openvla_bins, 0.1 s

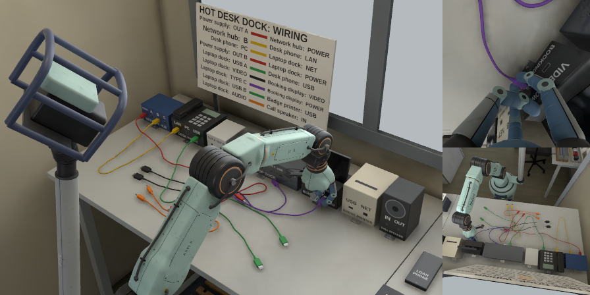R 297 161 1710, 18 72 67, 65 -60 47, 19, tips 0 29 102, 12 2 148, -11 2 147. Base. Camera 1179, -7 -81 -58

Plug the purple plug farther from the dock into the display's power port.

128 127 129 129 128 127 30 128 128 128 128 128 128 128 128 128 128 128 128
